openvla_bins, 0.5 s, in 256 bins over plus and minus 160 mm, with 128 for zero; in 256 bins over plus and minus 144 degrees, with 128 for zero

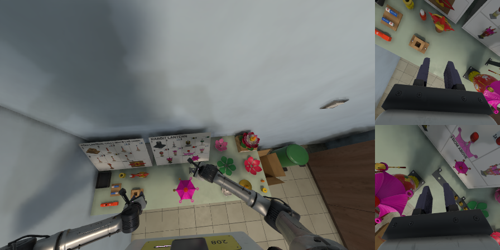R 57 292 814, -33 22 92, 44 -82 36, 27. L -279 412 712, -18 3 98, 90 -41 18, 34. Base. Camera 1057, 0 -40 -91

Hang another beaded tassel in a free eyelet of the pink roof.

154 128 161 128 128 127 60 128 128 128 128 128 128 92 128 128 128
